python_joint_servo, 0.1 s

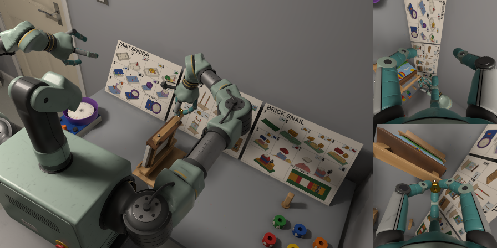R joints 97 12 -99 68 -102 90 -148, 597 -5 314, 2 21 -98, 100 -9 0, 18, tips 0 -15 145, 15 9 146, -15 8 146. L joints 119 82 -96 129 -129 73 60, 507 361 502, 81 -14 -58, 56 51 66, 82, tips 0 49 147, 42 -24 147, -42 -24 147. Torso joints 500. Camera -224 -400 1129, 65 29 -70, 46 -88 7
right.servo_j([1.687, 0.215, -1.719, 1.181, -1.774, 1.566, -2.576])
right.gripper.move(0.018)
right.move_thumb(0.000, -0.015, 0.145)
right.move_index(0.015, 0.009, 0.146)
right.move_middle(-0.015, 0.008, 0.146)
left.servo_j([2.076, 1.424, -1.684, 2.245, -2.251, 1.272, 1.055])
left.gripper.move(0.082)
left.move_thumb(0.000, 0.049, 0.147)
left.move_index(0.042, -0.024, 0.147)
left.move_middle(-0.042, -0.024, 0.147)
torso.move(0.500)

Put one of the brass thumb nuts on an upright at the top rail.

right.servo_j([1.678, 0.208, -1.724, 1.170, -1.774, 1.566, -2.581])
right.gripper.move(0.003)
right.move_thumb(0.000, -0.005, 0.140)
right.move_index(0.000, 0.002, 0.138)
right.move_middle(0.000, 0.002, 0.137)
left.servo_j([2.076, 1.424, -1.684, 2.245, -2.250, 1.271, 1.054])
left.move_thumb(0.000, 0.050, 0.147)
